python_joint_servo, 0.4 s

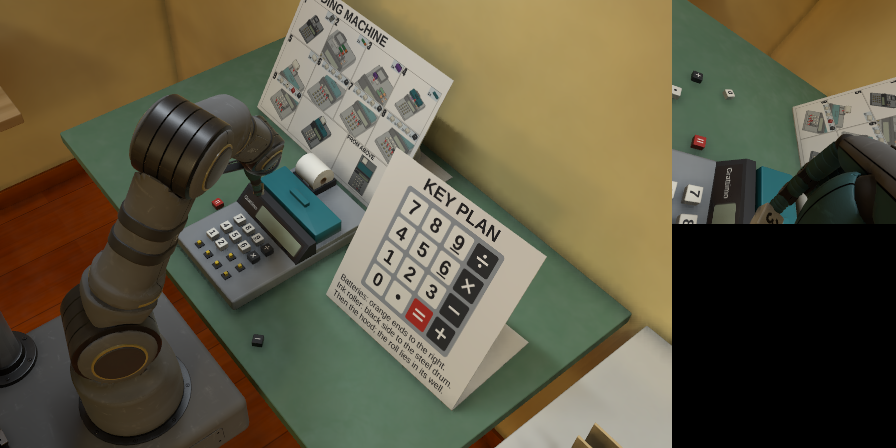R joints 15 24 44 122 17 10 -51, 416 236 162, 0 -2 -100, 56 83 -1, 7, tips 13 25 104, 13 51 105, 6 38 52. Torso joints 586. Base. Camera -51 -571 1101, 41 52 -75, 79 -61 1
arm.servo_j([0.268, 0.414, 0.766, 2.126, 0.302, 0.174, -0.884])
arm.gripper.move(0.007)
arm.move_thumb(0.013, 0.025, 0.104)
arm.move_index(0.013, 0.051, 0.105)
arm.move_middle(0.006, 0.038, 0.052)
torso.move(0.586)
base.move(0.000, 0.000, 0.000)

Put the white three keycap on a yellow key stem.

arm.servo_j([0.487, 0.825, 0.915, 2.195, 0.039, 0.196, -1.384])
arm.gripper.move(0.000)
arm.move_thumb(0.015, 0.035, 0.101)
arm.move_index(0.015, 0.041, 0.102)
arm.move_middle(0.006, 0.038, 0.053)
